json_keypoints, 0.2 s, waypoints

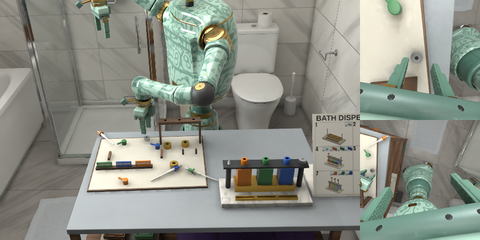R 443 -118 419, -1 0 -100, 0 -100 0, 110. L 405 209 68, 0 -1 -100, -73 -68 1, 43. Base. Camera 945 1614 1032, -38 -76 -53, -88 47 -3
{"right": {"points": [443.8, -118.4, 538.7, 443.1, -53.4, 418.7, 443.1, -183.4, 418.7]}, "left": {"points": [405.5, 210.1, 187.8, 382.1, 188.0, 68.0, 428.3, 230.9, 67.6]}, "base": [0.0, 0.0, 0.000]}

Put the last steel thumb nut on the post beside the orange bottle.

{"right": {"points": [443.7, -117.8, 538.5, 443.5, -52.8, 418.5, 443.6, -182.8, 418.5]}, "left": {"points": [409.7, 216.8, 179.3, 389.7, 191.3, 59.5, 428.7, 240.8, 59.0]}, "base": [0.0, -0.1, -0.001]}
